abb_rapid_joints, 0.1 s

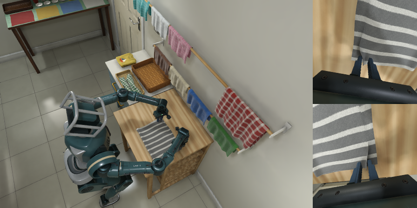R joints 84 29 -90 59 89 -91 -60, 576 -234 30, -11 -1 -99, 99 -1 -11, 18. L joints 86 3 -92 46 92 -89 -48, 575 38 34, -8 0 -100, -100 1 8, 18. Torso joints 296. Base. Camera 70 -724 1510, 31 50 -81, 88 -48 3
T_ROB_R: MoveAbsJ [84.2,29.2,-89.7,58.8,89.5,-90.8,-60.0], vmax, fine, tool0;
T_ROB_R: g_MoveTo 18.3;
T_ROB_L: MoveAbsJ [85.8,3.3,-92.5,46.2,91.9,-88.7,-47.8], vmax, fine, tool0;
T_ROB_L: g_MoveTo 18.3;
Set_torso [295.9];
Set_base [0.0,0.0,0.0];

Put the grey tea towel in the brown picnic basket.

T_ROB_R: MoveAbsJ [84.1,29.1,-89.4,58.3,88.8,-89.5,-60.4], vmax, fine, tool0;
T_ROB_R: g_MoveTo 22.3;
T_ROB_L: MoveAbsJ [85.8,2.6,-92.4,44.4,91.4,-88.0,-48.9], vmax, fine, tool0;
T_ROB_L: g_MoveTo 22.3;
